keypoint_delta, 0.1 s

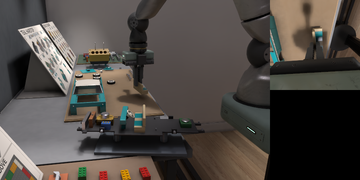R 11 256 911, 0 100 0, 94 0 35, 6. Base. Camera 323, 0 30 95, 100 0 0

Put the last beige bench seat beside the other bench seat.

R506483459510500497492500504
